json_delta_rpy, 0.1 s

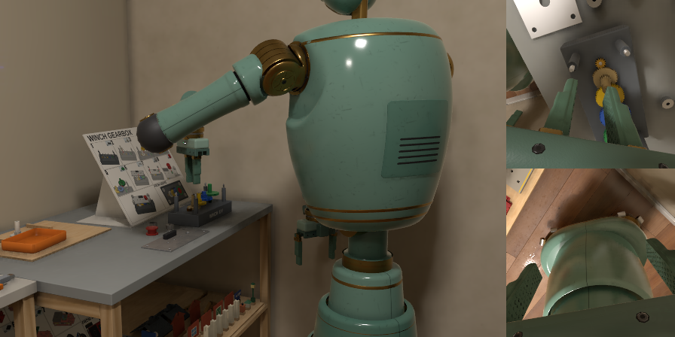R 282 -39 683, 0 0 -100, 0 -100 0, 110. L 417 302 935, -1 0 -100, 99 14 -1, 29. Base. Camera -1011 868 1202, 87 -47 -15, -47 -88 0

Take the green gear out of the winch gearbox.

{"left": {"position": {"x": 15.8, "y": -15.9, "z": -2.3}, "rotation": {"roll": 0.0, "pitch": 0.0, "yaw": -2.5}}}
